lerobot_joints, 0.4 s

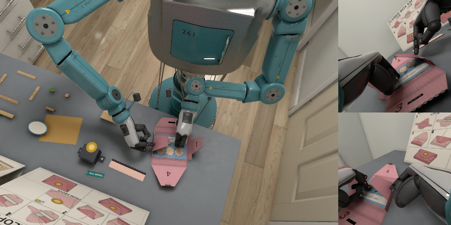R joints 96 43 -137 107 133 19 12, 467 -98 855, -9 71 -70, 99 13 0, 0, tips 21 44 80, 17 52 126, 6 44 75. L joints 33 14 -78 106 -36 -85 87, 446 -6 834, 48 -8 -87, -87 -11 -47, 0, tips 21 -44 80, 17 -48 125, 6 -43 75. Torso joints 310. Base. Camera 718 -29 1733, -40 -3 -92, -19 98 5
{"right_j1.pos": 96.1, "right_j2.pos": 43.1, "right_j3.pos": -137.4, "right_j4.pos": 106.5, "right_j5.pos": 132.8, "right_j6.pos": 19.2, "right_j7.pos": 11.8, "right_grip.pos": 0, "right_thumb_x.pos": 20.8, "right_thumb_y.pos": 44.4, "right_thumb_z.pos": 80.2, "right_index_x.pos": 16.5, "right_index_y.pos": 51.7, "right_index_z.pos": 125.7, "right_middle_x.pos": 6.1, "right_middle_y.pos": 43.8, "right_middle_z.pos": 74.6, "left_j1.pos": 32.9, "left_j2.pos": 13.9, "left_j3.pos": -77.7, "left_j4.pos": 106.0, "left_j5.pos": -36.1, "left_j6.pos": -84.6, "left_j7.pos": 87.4, "left_grip.pos": 0, "left_thumb_x.pos": 21.1, "left_thumb_y.pos": -43.6, "left_thumb_z.pos": 80.4, "left_index_x.pos": 17.1, "left_index_y.pos": -48.3, "left_index_z.pos": 124.6, "left_middle_x.pos": 6.3, "left_middle_y.pos": -43.1, "left_middle_z.pos": 74.6, "t1.pos": 310.2, "forward.pos": 0.0, "left.pos": 0.0, "turn_left.pos": 0.0}

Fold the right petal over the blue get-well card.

{"right_j1.pos": 95.6, "right_j2.pos": 44.1, "right_j3.pos": -136.7, "right_j4.pos": 106.2, "right_j5.pos": 131.6, "right_j6.pos": 18.3, "right_j7.pos": 12.2, "right_grip.pos": 0, "right_thumb_x.pos": 21.0, "right_thumb_y.pos": 44.3, "right_thumb_z.pos": 80.5, "right_index_x.pos": 16.1, "right_index_y.pos": 52.5, "right_index_z.pos": 126.1, "right_middle_x.pos": 6.1, "right_middle_y.pos": 43.8, "right_middle_z.pos": 74.5, "left_j1.pos": 32.9, "left_j2.pos": 13.9, "left_j3.pos": -77.8, "left_j4.pos": 105.7, "left_j5.pos": -35.9, "left_j6.pos": -84.4, "left_j7.pos": 87.5, "left_grip.pos": 0, "left_thumb_x.pos": 21.6, "left_thumb_y.pos": -44.0, "left_thumb_z.pos": 80.1, "left_index_x.pos": 16.1, "left_index_y.pos": -53.8, "left_index_z.pos": 125.6, "left_middle_x.pos": 6.0, "left_middle_y.pos": -43.8, "left_middle_z.pos": 75.3, "t1.pos": 310.1, "forward.pos": 0.1, "left.pos": -0.1, "turn_left.pos": 0.0}
